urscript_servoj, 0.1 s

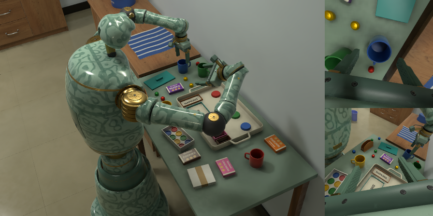R joints 91 49 -76 94 -62 90 -126, 454 -107 1077, -36 81 -45, 74 55 39, 84. L joints 103 47 -106 87 120 -91 75, 549 298 898, 0 0 -100, -15 99 0, 84. Torso joints 285. Base. Camera -180 -1286 2110, 25 70 -67, 90 -42 -10
servoj([1.5833, 0.8469, -1.3262, 1.6462, -1.0897, 1.5707, -2.1999]) # right
rq_move(60) # right
servoj([1.8005, 0.8268, -1.8520, 1.5186, 2.0977, -1.5926, 1.3045]) # left
rq_move(60) # left
set_torso([0.285])
set_base([0.000, 0.000, 0.0000])

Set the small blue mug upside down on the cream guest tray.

servoj([1.7680, 0.8257, -1.8438, 1.5122, 2.0698, -1.5714, 1.2433]) # left
